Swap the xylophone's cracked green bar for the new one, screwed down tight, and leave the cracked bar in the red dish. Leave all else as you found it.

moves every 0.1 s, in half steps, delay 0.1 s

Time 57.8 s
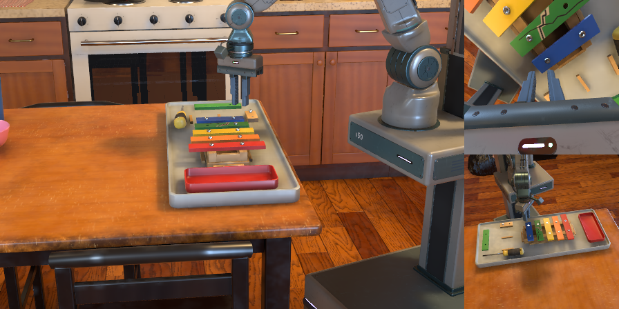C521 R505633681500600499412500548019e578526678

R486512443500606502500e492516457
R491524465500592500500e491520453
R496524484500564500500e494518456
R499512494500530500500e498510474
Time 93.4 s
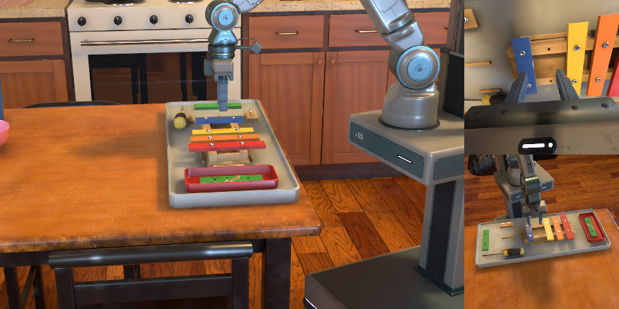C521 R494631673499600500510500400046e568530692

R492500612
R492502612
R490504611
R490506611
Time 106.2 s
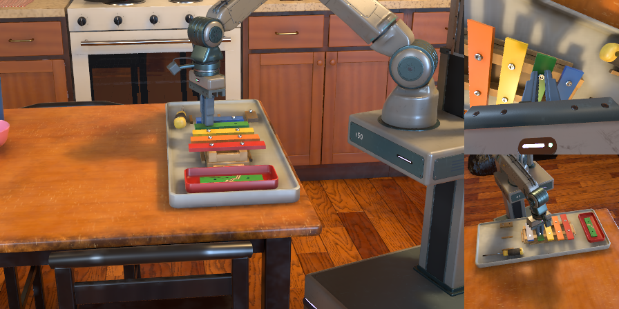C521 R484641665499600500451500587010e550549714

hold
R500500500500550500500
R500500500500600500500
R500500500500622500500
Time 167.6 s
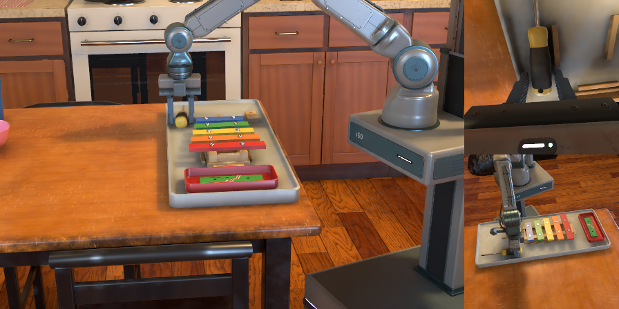C521 R465650695499600506600500504042e544553702

R501506504553500504500
R501502504541500502500
R500498502520500501500
R498498502506500501460
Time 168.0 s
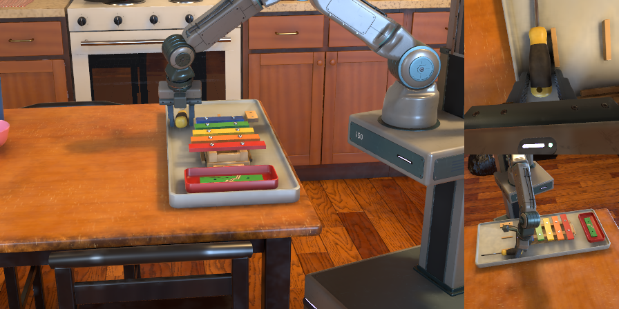C521 R465651695498593536600501504042e543554686

R500500502500500500460
R500500498500500500467
hold
R500488500492500499500
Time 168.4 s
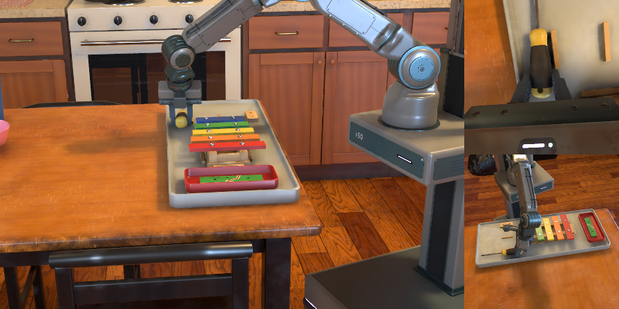C521 R465651696498593537600501504032e543555685

R500468498476500500500
R500444500459500498500
R502424500445500498500
R500416500439500497500
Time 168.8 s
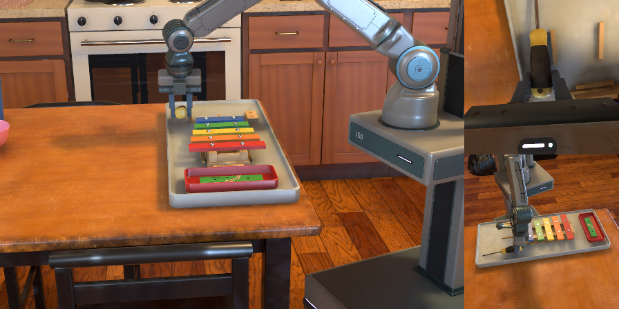C521 R465645695498597522600501504032e545551693

R500414498437500497500
R500420498437500497500
R500424498437500497500
R502430498437500497500
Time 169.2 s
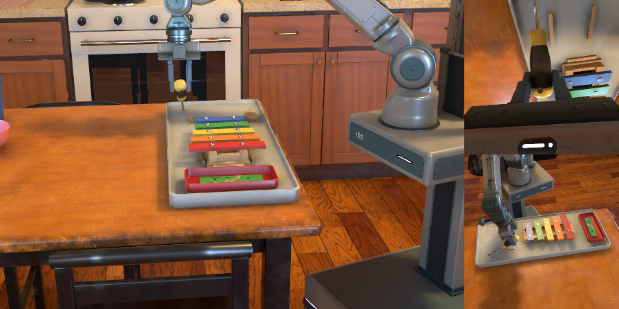C521 R466625695500596474600501504032e550548711

R502440498437500497500
R502446498437500497500
R500454500437498497500
R500462500439498497500
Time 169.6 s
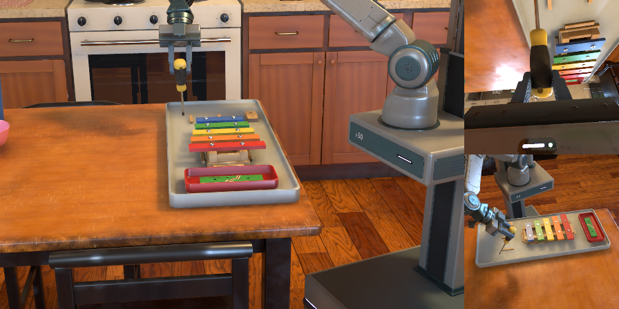C521 R466613695502576435600501504032e551553726

R500472500441500497500
R500480500455500496500
R500490502478500499500
R500502500
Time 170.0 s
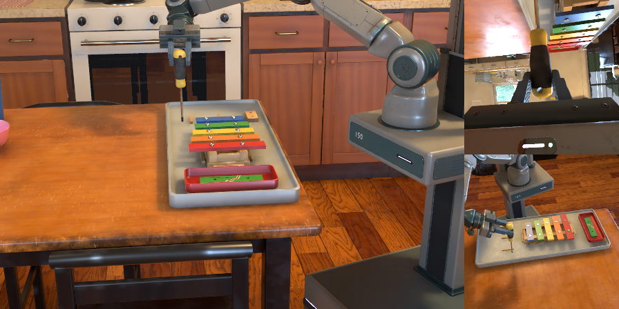C521 R466608695504549413600501504032e550563738

R502514498
R500522498
R500520500
R500524500
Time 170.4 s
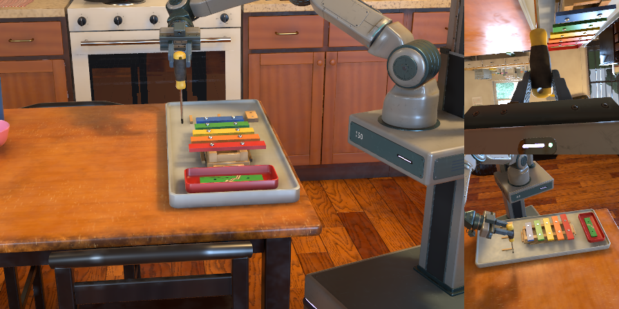C521 R466609695503546411600502504032e549564739

hold
R499526504516500500500
R497528510540500500500
R496530515561502501500
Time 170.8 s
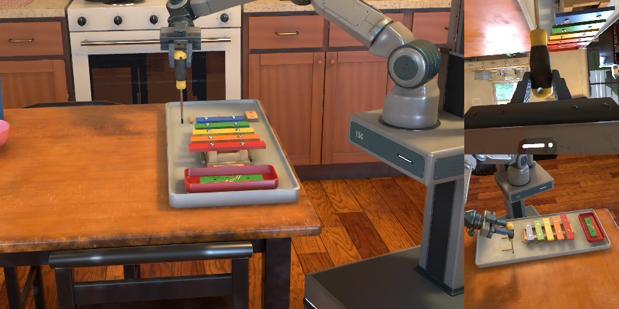C521 R466609695503548412600502505033e549564738

R495530519569502502500
R497528521569500502500
R497526519567500502500
R496524517567500502500
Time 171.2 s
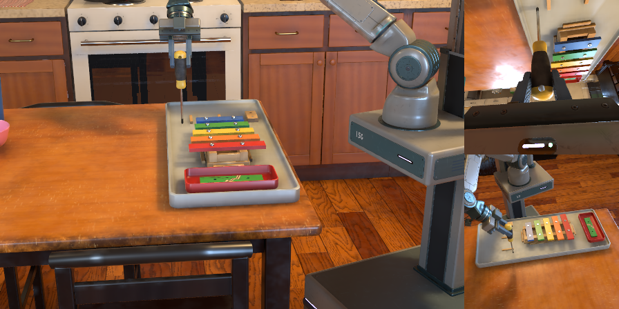C521 R466611698502582443600501505032e551553727

R496524515567502502500
R498522514567502502500
R498520514563500503500
R498518512549500501500
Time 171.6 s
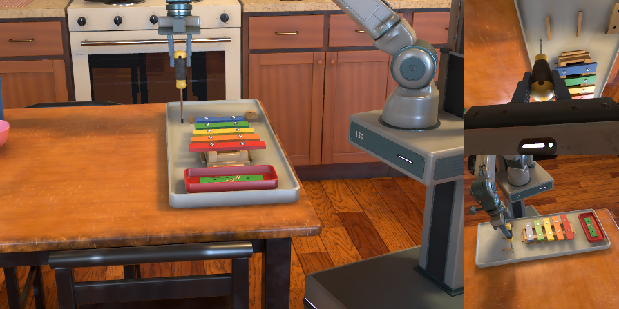C521 R466611699500598478600501504032e553545712

R497518510526500500500
hold
hold
hold
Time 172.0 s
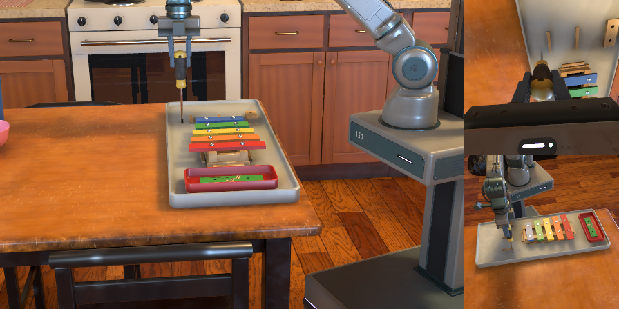C521 R466612701499600498600501504031e553543705

R499496504
R499472504
R498438502
R504418497502498502500
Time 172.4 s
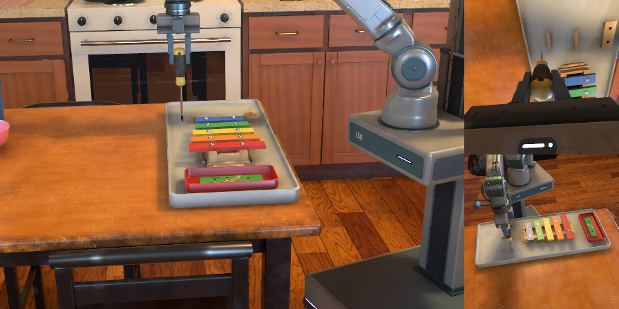C521 R465610701500600499600500504031e553543705

R516420486500494502500
R536434468500488500500
R555456449500480500500
R570478437498472500500
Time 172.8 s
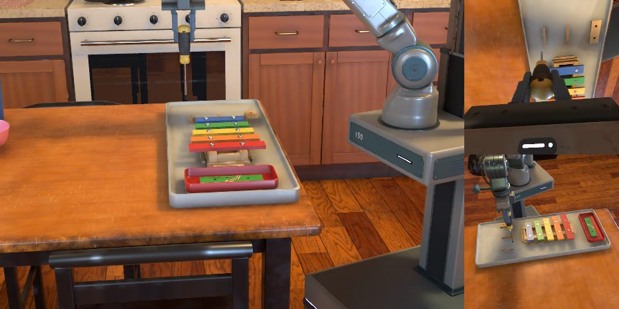C521 R471593697499600500599501510031e557539703

R577490430498470498500
R577492430498470498500
R576492428500472498500
R577490430500472500500
